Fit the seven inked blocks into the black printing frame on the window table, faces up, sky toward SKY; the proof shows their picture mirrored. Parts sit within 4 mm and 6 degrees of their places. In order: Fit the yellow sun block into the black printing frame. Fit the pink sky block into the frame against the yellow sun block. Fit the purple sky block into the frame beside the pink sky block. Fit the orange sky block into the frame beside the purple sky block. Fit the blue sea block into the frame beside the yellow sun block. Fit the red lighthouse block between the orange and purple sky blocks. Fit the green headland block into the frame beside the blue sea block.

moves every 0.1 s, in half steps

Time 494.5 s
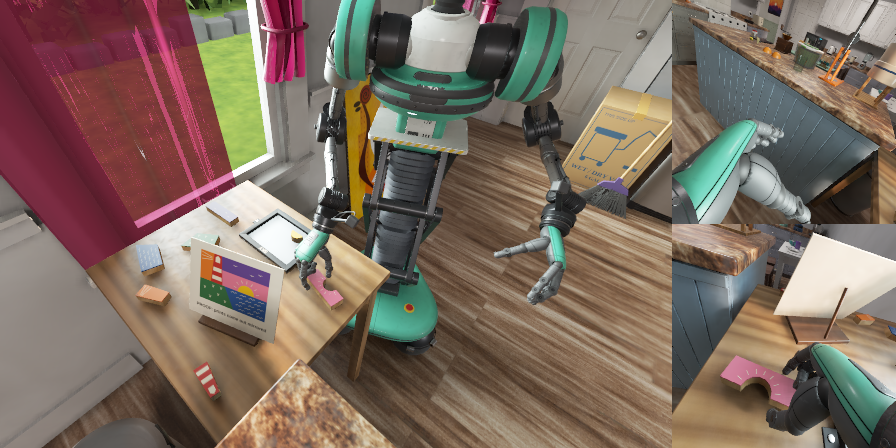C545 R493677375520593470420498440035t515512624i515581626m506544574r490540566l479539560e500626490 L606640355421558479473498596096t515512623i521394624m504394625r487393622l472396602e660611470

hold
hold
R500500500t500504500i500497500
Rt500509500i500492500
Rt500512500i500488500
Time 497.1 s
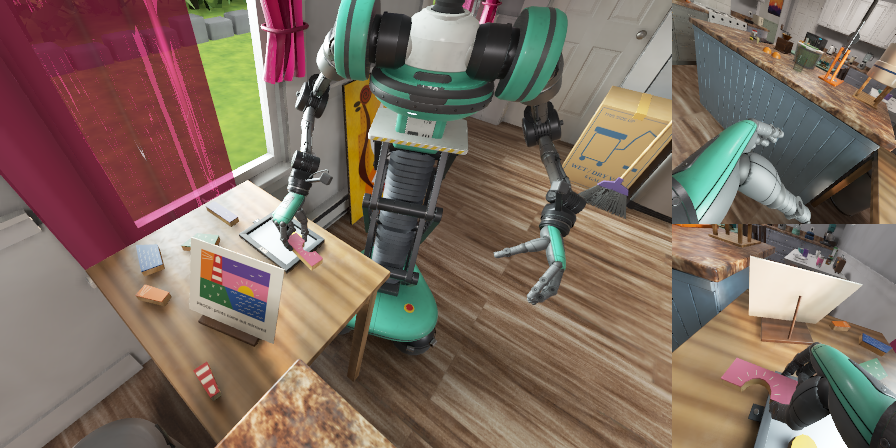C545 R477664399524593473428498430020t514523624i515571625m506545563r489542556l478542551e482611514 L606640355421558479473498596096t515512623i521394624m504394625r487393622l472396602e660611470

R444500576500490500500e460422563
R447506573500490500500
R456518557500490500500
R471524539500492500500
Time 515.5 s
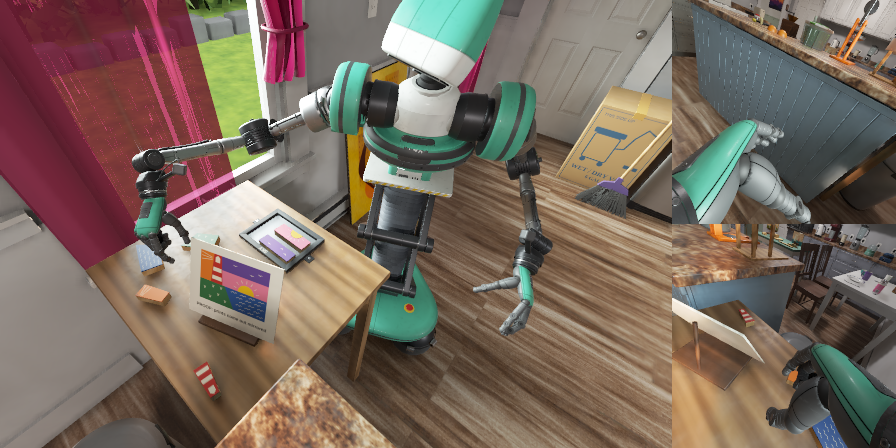C545 R406653379537593492473502404032t515514624i515579625m507543574r490540566l479539559e443625471 L606679355421558479473498596096t515512623i521394624m504394625r487393622l472396602e660642470

Re489532501 L500544500e500536497
Re490532500 L500544500e501536498
Re490532497 L501544498e500536497
R502500501e490532497 L502544501e500534497
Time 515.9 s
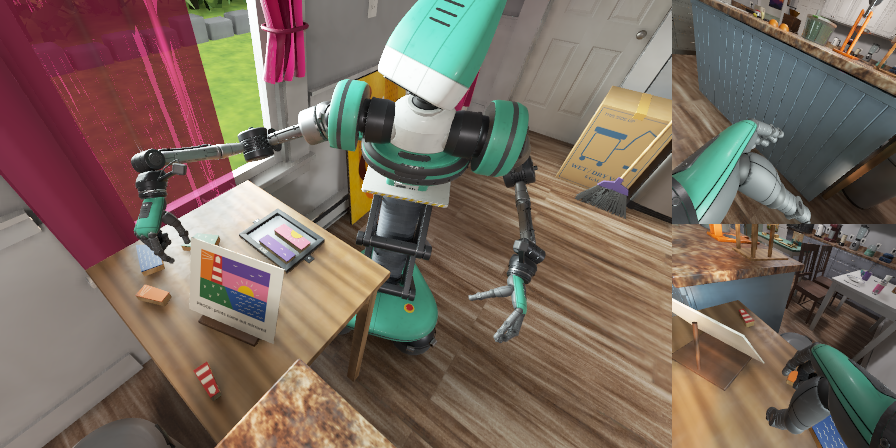C545 R406652379537593491473502404032t515514624i515579625m507543574r490540566l479539559e441631470 L606688354421558479473498596096t515512623i521394624m504394625r487393622l472396602e660650470

Re490532497 L500542500e501532498
Re491532495 L500538500e501532498
Re489530494 L500536500e498532499
Re489530494 L500534500e500530500
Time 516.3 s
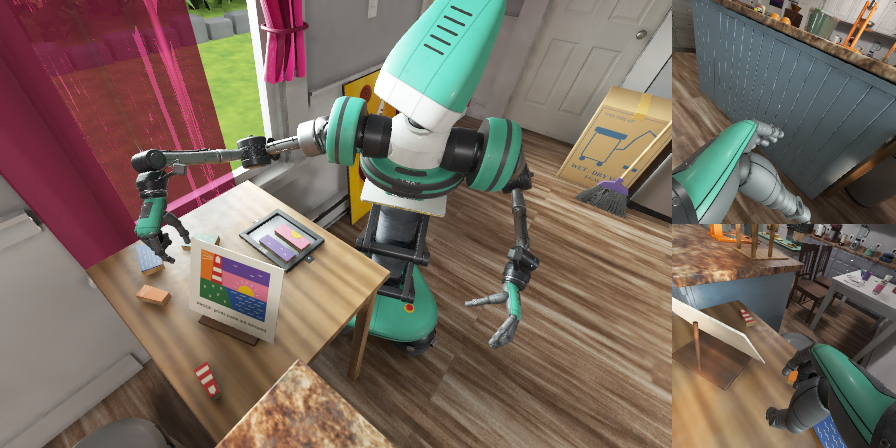C545 R406653379536593492473502404032t515514624i515579625m507543574r490540566l479539559e439638469 L606696355421558479473498596096t515512623i521394624m504394625r487393622l472396602e660657470

R500500500e491526492 L500530500e501526498
Re492522494 L500528500e501522498
R499500502e494518495 L500526500e498518499
Re495518493 L500524500e498516499
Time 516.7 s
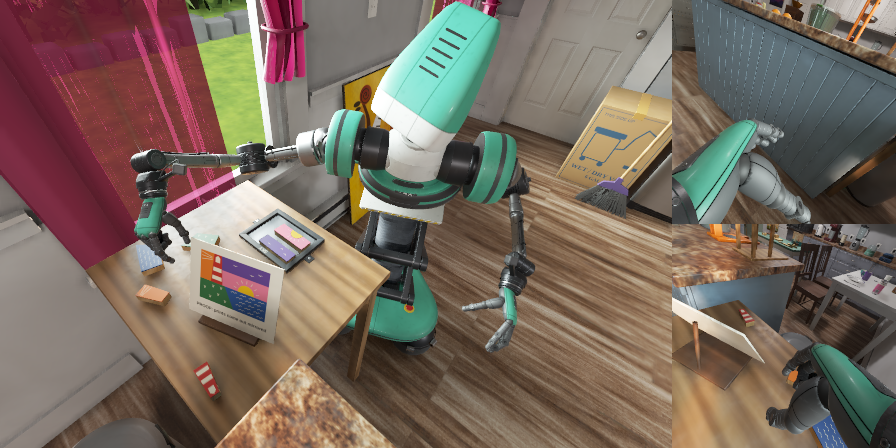C545 R405652379537593491473502404032t515514624i515579625m507543574r490540566l479539559e437643468 L606702355421558479473498596096t515512623i521394624m504394625r487393622l472396602e660662469

Re497516495 L500520500e501514498
L502518501e500512497
R501502498 L500512500e500510500
L500508500
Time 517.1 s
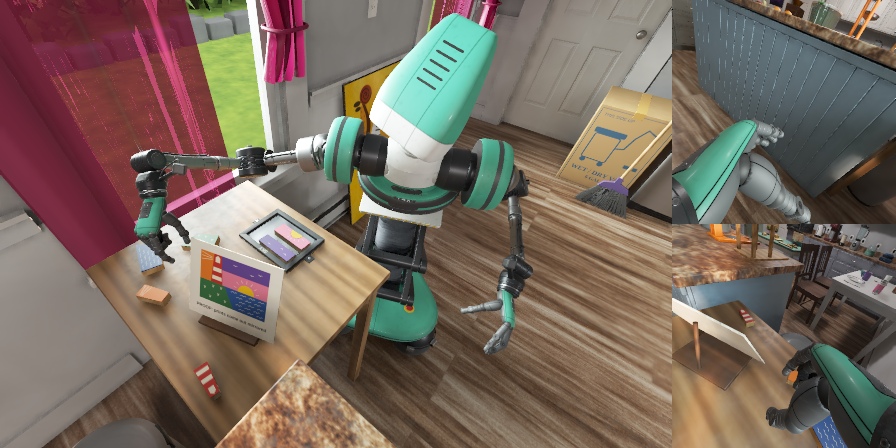C545 R406653379537593491473502404032t515514624i515579625m507543574r490540566l479539559e436646467 L606705355421558479473498596096t515512623i521394624m504394625r487393622l472396602e659664469

R500504500
hold
hold
hold
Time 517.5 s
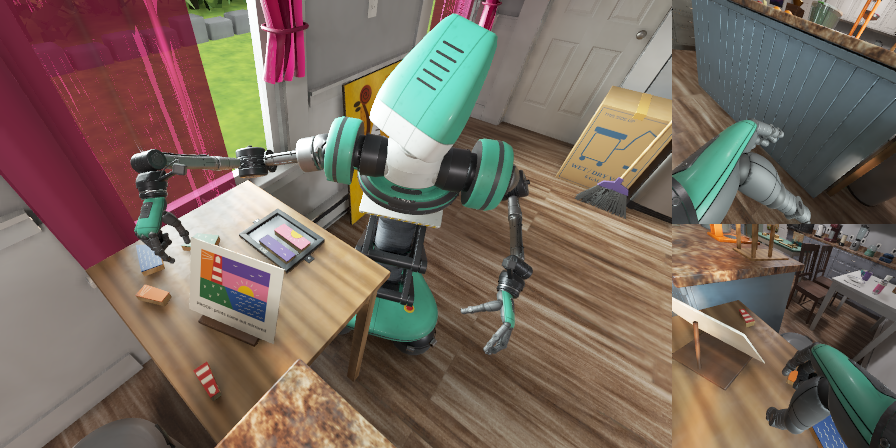C545 R406653379537593491473502404032t515514624i515579625m507543574r490540566l479539559e436646467 L606705355421558479473498596096t515512623i521394624m504394625r487393622l472396602e660664469

R500502500 E500497
E500479
E500452
E500428
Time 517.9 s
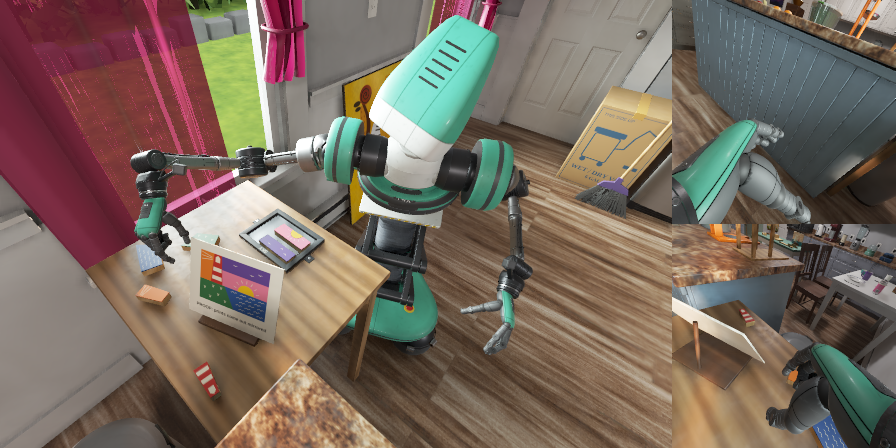C545 R406653379537593491473502404032t515514624i515579625m507543574r490540566l479539559e436646467 L606705355421558479473498596096t515512623i521394624m504394625r487393622l472396602e660665469

E500424
E500443
hold
hold
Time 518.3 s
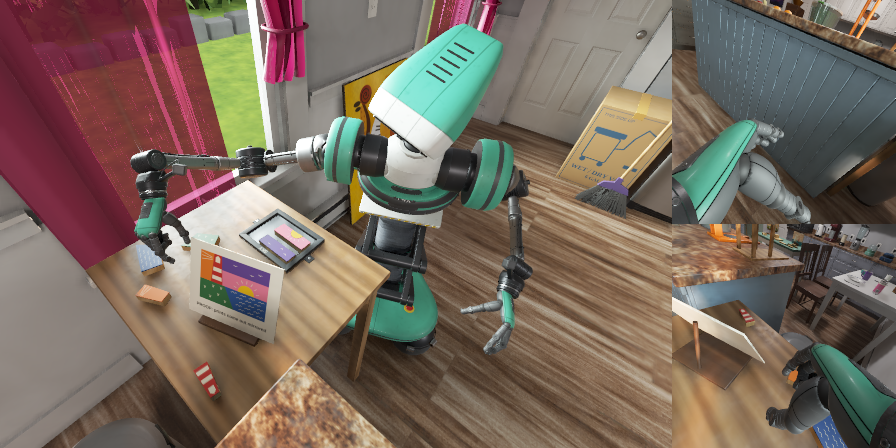C545 R406653379537593492473502404032t515514624i515579625m507543574r490540566l479539559e436646467 L606705355421558479473498596096t515512623i521394624m504394625r487393622l472396602e660665469

hold
hold
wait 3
Re497488510
Re495472522
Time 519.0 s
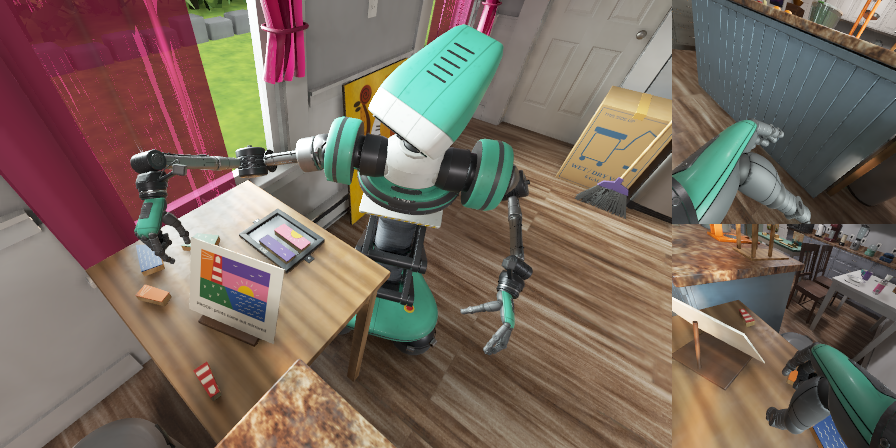C545 R405653379537593492473502404032t515514624i515579625m507543574r490540566l479539559e436645468 L606706355421558479473498596096t515512623i521394624m504394625r487393622l472396602e660665469

Re495464525
Re496460523
Re499468520
Re500474516
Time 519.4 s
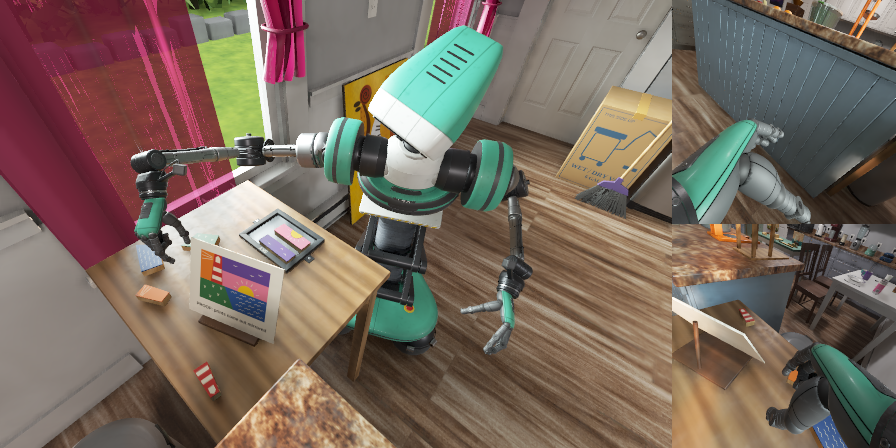C545 R405653379537593492473502404032t515514624i515579625m507543574r490540566l479539559e435638472 L606706355421558479473498596096t515512623i521394624m504394625r487393622l472396602e660665469

Re500476513
Re499478510
hold
Re499484507
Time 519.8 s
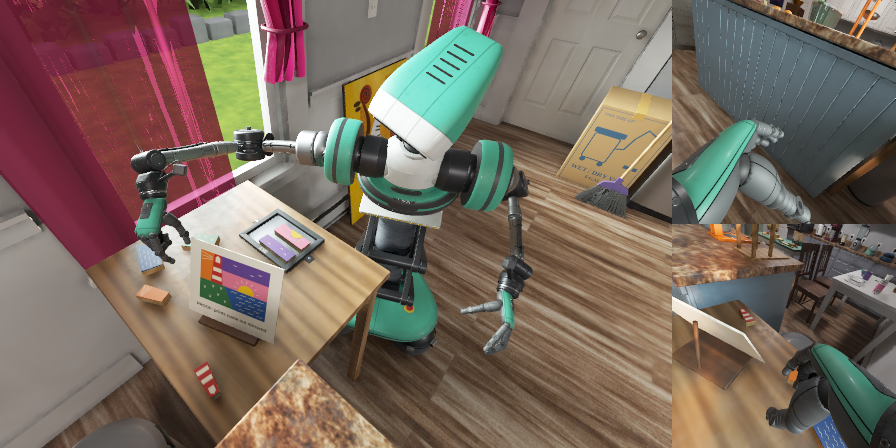C545 R406653379537593492473502404032t515514624i515579625m507543574r490540566l479539559e435634474 L606706355421558479473498596096t515512623i521394624m504394625r487393622l472396602e660665469

hold
Re499484507
hold
Re499488507
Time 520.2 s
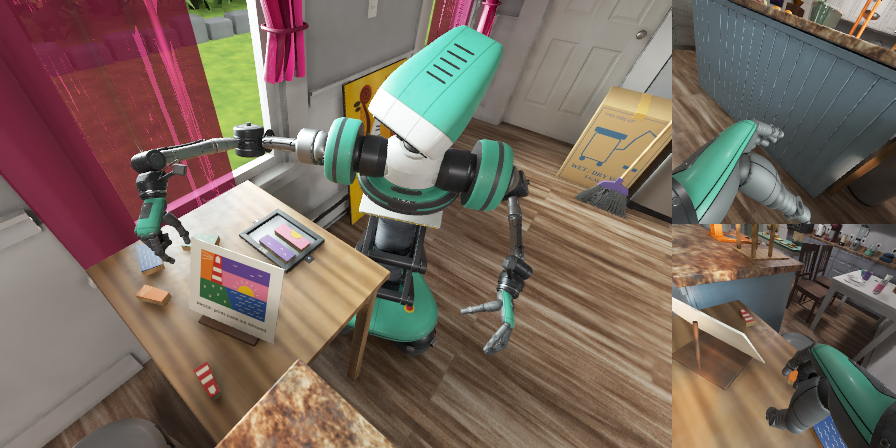C545 R406653379537593492473502404032t515514624i515579625m507543574r490540566l479539559e435630475 L606706355421558479473498596096t515512623i521394624m504394625r487393622l472396602e660665469

hold
Re499490504
hold
hold
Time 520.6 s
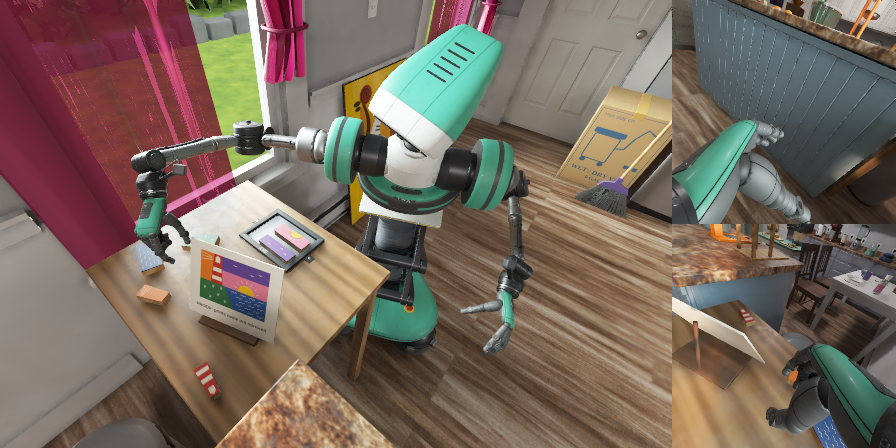C545 R406653379537593492473502404032t515514624i515579625m507543574r490540566l479539559e435629476 L606706355421558479473498596096t515512623i521394624m504394625r487393622l472396602e660664469

R500500500
hold
hold
R484496484
R466498466
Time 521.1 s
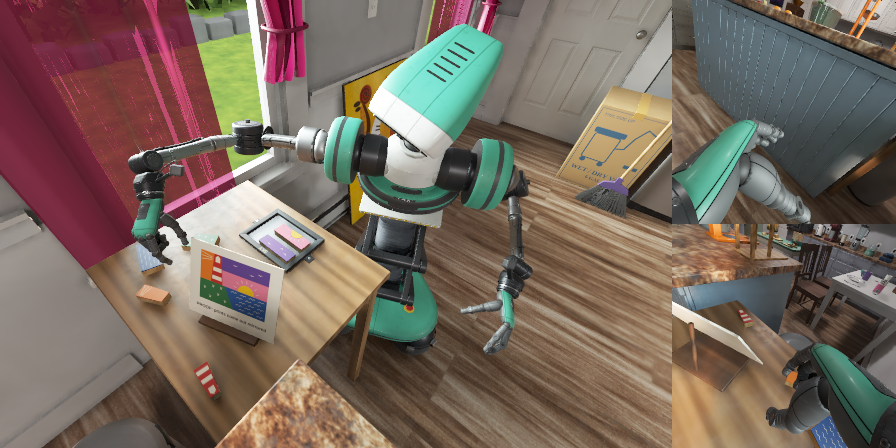C545 R403652377537593491473502404032t515514624i515579625m507543574r490540566l479539559e435628474 L606706355421558479473498596096t515512623i521394624m504394625r487393622l472396602e660664469

R452516452
R444538445
R441550446
R446554449
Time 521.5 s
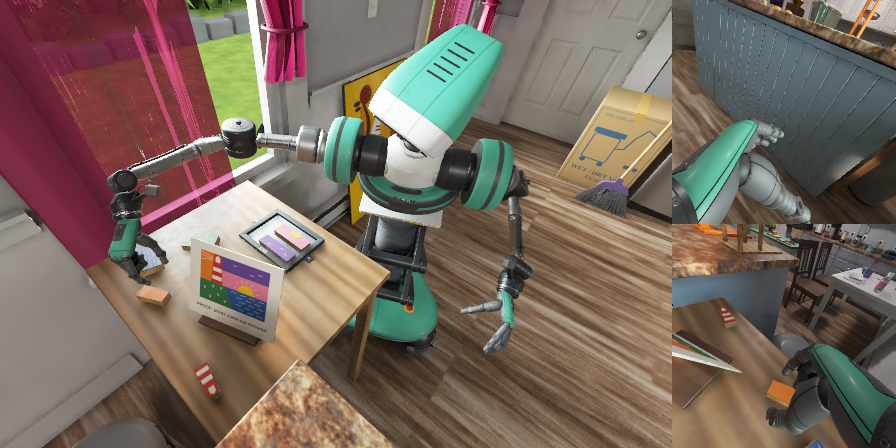C545 R392660366537592492474502404032t515514624i515579625m507543574r490540566l479539559e433619459 L606706355421558479473498596096t515512623i521394624m504394625r487393622l472396602e660664469

R461552462
R475548477
R488528490
hold
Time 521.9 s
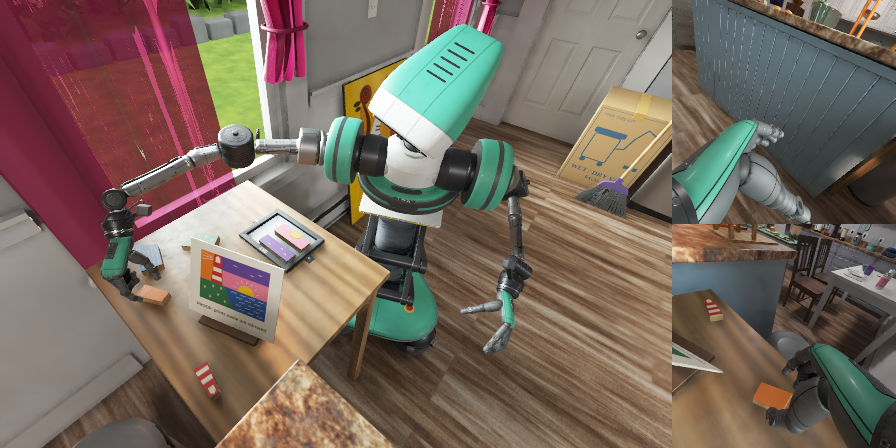C545 R387668361537593492473502404032t515514624i515579625m507543574r490540566l479539559e434619447 L606706355421558479473498596096t515512623i521394624m504394625r487393622l472396602e660664469

hold
hold
R500516506
R499532507500498500500
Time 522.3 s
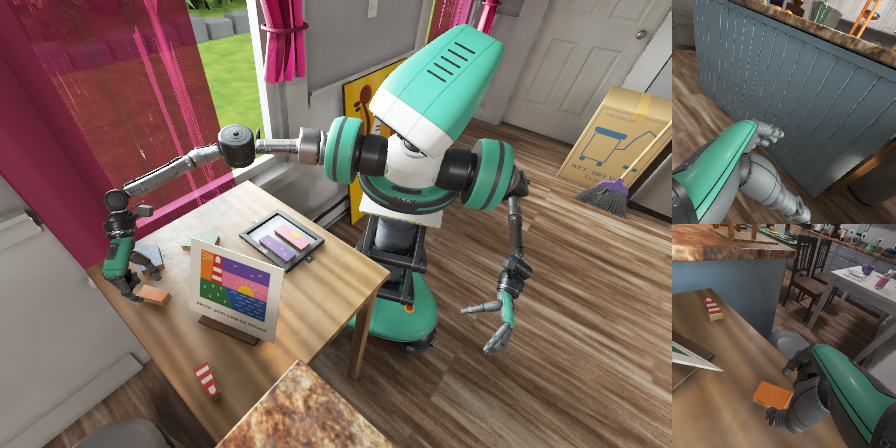C545 R387670362537593492473502404032t515514624i515579625m507543574r490540566l479539559e434619447 L606706355421558479473498596096t515512623i521394624m504394625r487393622l472396602e660664469

R499540507
R500536503
R500522500
hold
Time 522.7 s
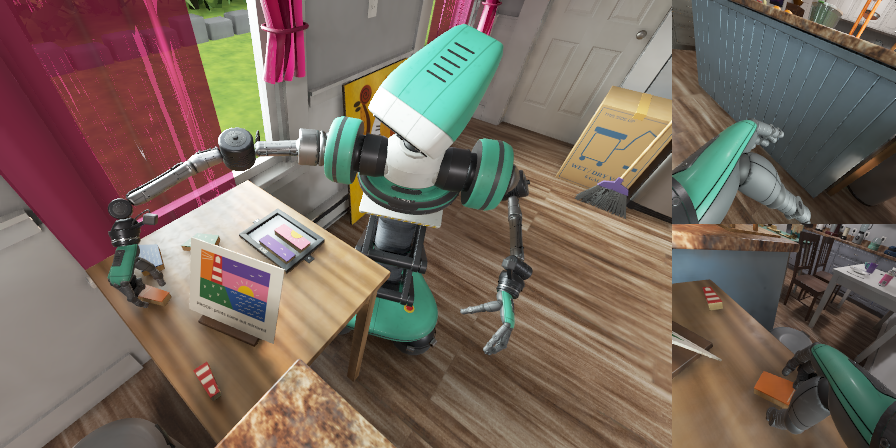C545 R387676362537593492474502403032t515514624i515579625m507543574r490540566l479539559e434622447 L606706355421558479473498596096t515512623i521394624m504394625r487393622l472396602e660664469

hold
hold
Rt500505500i500495500
Rt500511500i500489500
Rt500512500i500488500
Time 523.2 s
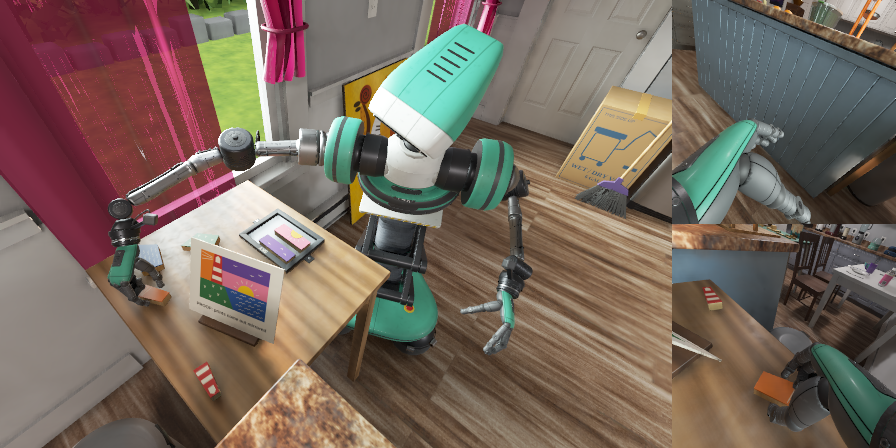C545 R387676362537593492474502403021t515521625i515572625m507543574r490540566l479539559e434622447 L606706355421558479473498596096t515512623i521394624m504394625r487393622l472396602e660664469

Rt500511500i500490500
Rt500503499i500496499
Rt500508498i501491498m500500498r500500498l500500498
Rt501515496i502485496m500500497r500500497
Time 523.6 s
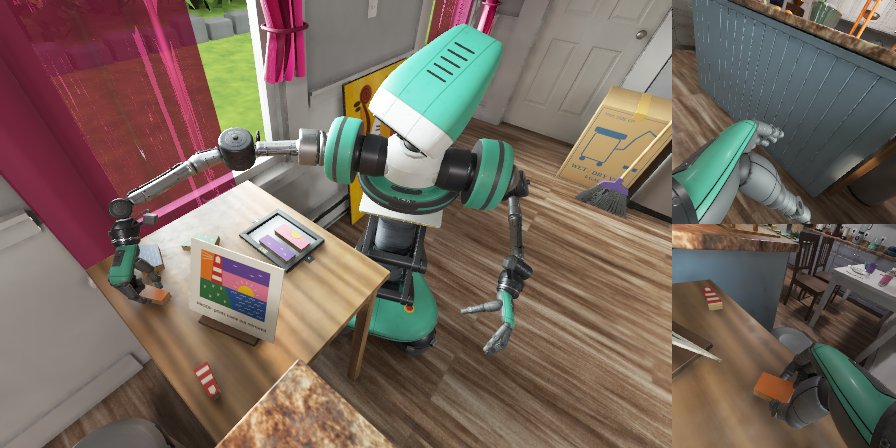C545 R387676362537593492474502403016t515524624i515568625m507543573r490540565l479539559e434622447 L606706355421558479473498596096t515512623i521394624m504394625r487393622l472396602e660664469

Rt501516496i502485496m500500497l501500497
Rt502518495i502483495m500500497r500500497
Rm500500497r500500497l501501498
Rm500500497l500500498
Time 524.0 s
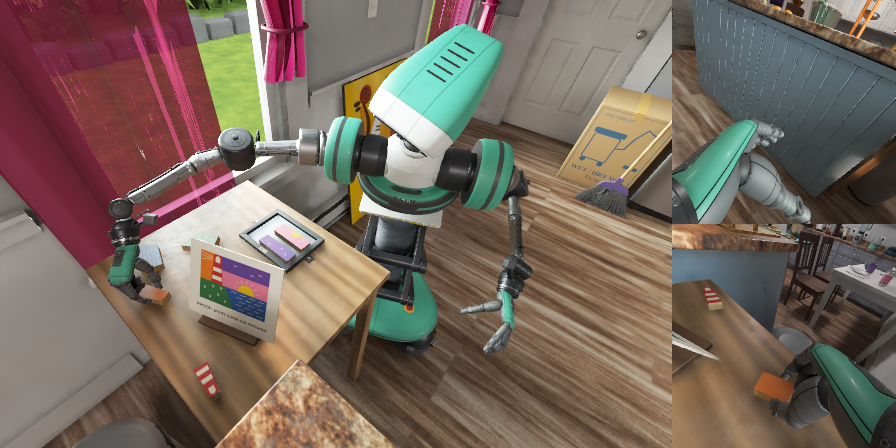C545 R387676362537593492474502403014t515526624i515567625m507543569r490540561l479540555e434622447 L606706355421558479473498596096t515512623i521394624m504394625r487393622l472396602e660664469

Rm500500497r500500497l500500498
hold
R502496501m500500497r500501497l500501498
R502488501
R500476500
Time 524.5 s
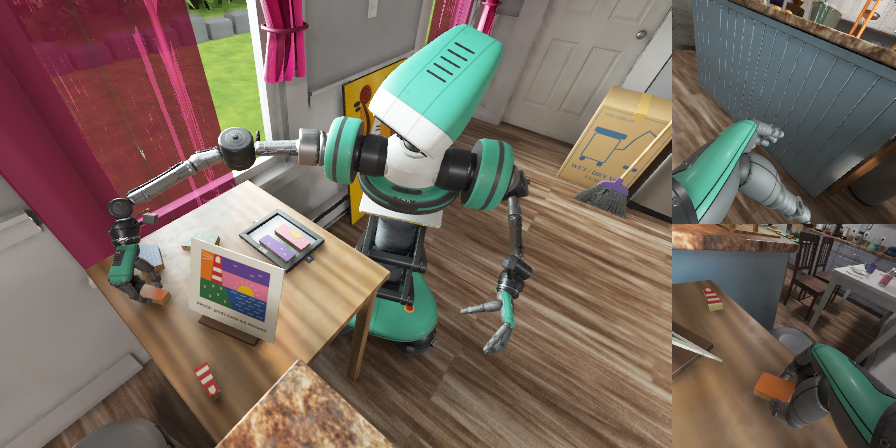C545 R387675362537593492474502403014t515526624i515567625m507543565r490541558l478540553e434621447 L606706355421558479473498596096t515512623i521394624m504394625r487393622l472396602e660664469

R500462500m500501498r500501499l500501498
R511456512500492500500
R531458531500476500500
R551466551500464500500m500501499r500501499
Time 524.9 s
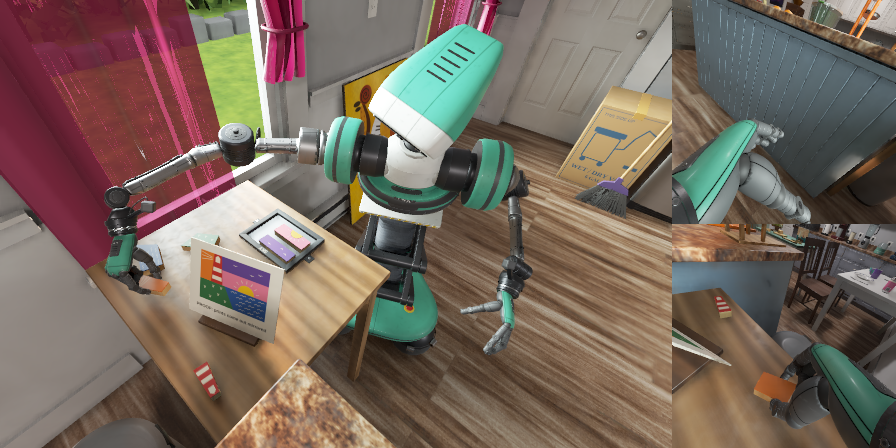C545 R390667365537593495481502402015t515526624i515567625m507544563r490541557l478541551e433619451 L606706354421558479473498596096t515512623i521394624m504394625r487393622l472396602e660664469

R567476567500458500500
R576486577500458500500
R578492581501460498500
R578496581501460498500
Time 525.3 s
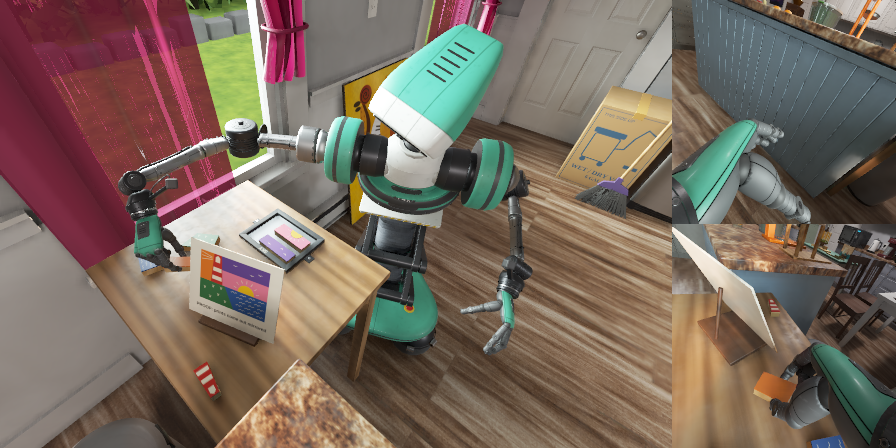C545 R405664381536593505510502401015t515526624i515567625m507545562r490542556l478541551e433624467 L606706355421558479473498596096t515512623i521394624m504394625r487393622l472396602e660664469

R579498580501458498500
R581498581501458498500e515538563
R581498581501458498500e519534558
R581500581501458498500e522532555
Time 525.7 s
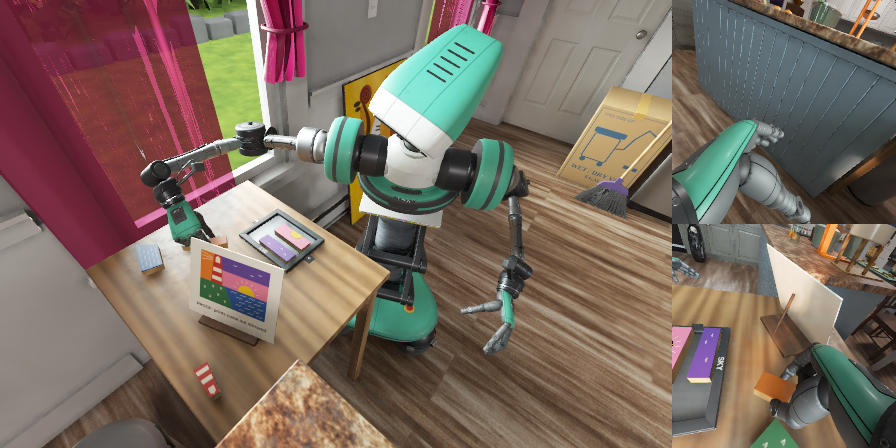C545 R422664398533593516539502408015t515526624i515567625m507545562r490542556l478541551e437632481 L606706355421558479473498596096t515512623i521394624m504394625r487393622l472396602e660664469

R579500580501458498500e524532552
R581504581501458498500t501517496r499501500e525532547
R581508581501460498500e528528547
R571514570501460498500
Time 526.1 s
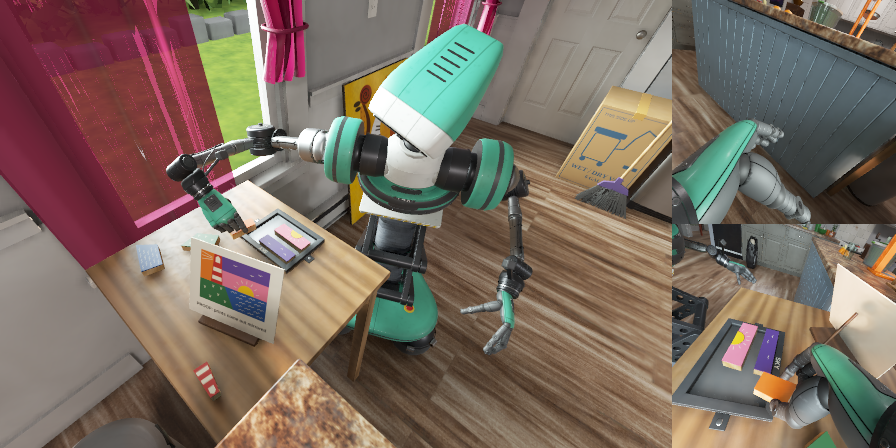C545 R438665415527593525564502423015t515525624i515567625m507545562r490543556l478541551e443639492 L606706355421558479473498596096t515512623i521394624m504394625r487393622l472396602e660664469

R556522552501458498500
R534522531503466497500
R514512514
hold
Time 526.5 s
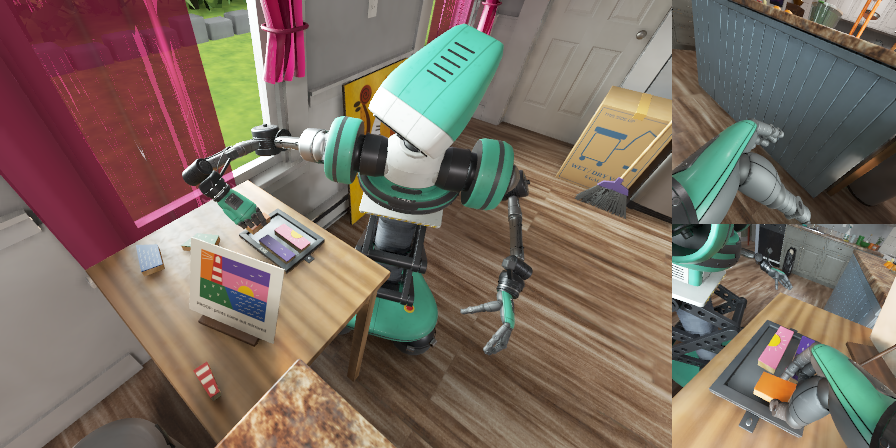C545 R446668422521593531579502439015t515525624i515567625m507545562r489543556l478541551e445641495 L606706355421558479473498596096t515512623i521394624m504394625r487393622l472396602e660664469

hold
hold
R501508498497500497500
R501518498495500496500
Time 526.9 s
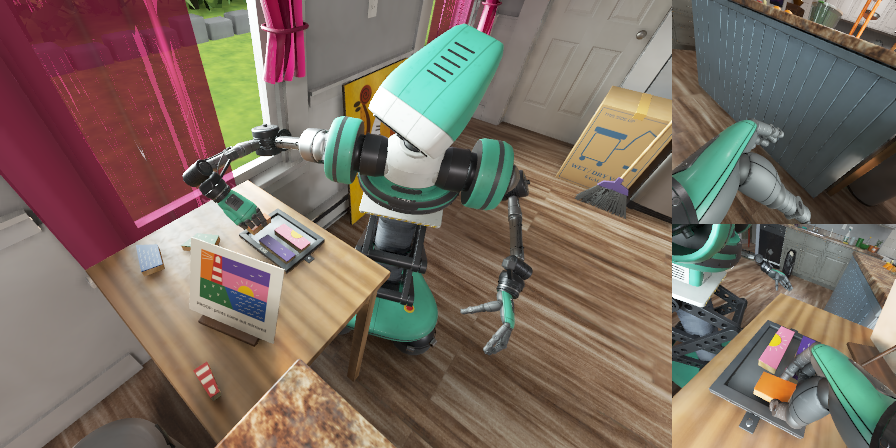C545 R446669422523593530579500439015t515525624i515567625m507545562r489543556l478541551e445641495 L606706355421558479473498596096t515512623i521394624m504394625r487393622l472396602e660664469

R500526500
R500526500
R497520500
R496512499
